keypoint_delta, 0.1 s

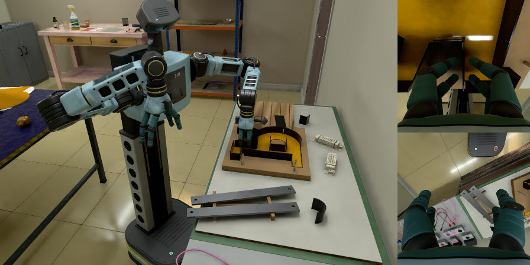R -135 468 814, 0 100 0, 63 0 77, 112, tips 19 -66 131, 19 66 131, -19 66 131, -19 -66 131. L 191 720 1149, 0 100 0, -26 0 -97, 19, tips 19 18 131, 19 -17 131, -19 -18 131, -19 17 131. Base. Camera 794, -2 50 86, 100 3 0

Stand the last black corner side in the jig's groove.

R500500500r500500500 L501473500498501496500501505t500501500i500498500m500499500r500500500 B500500500
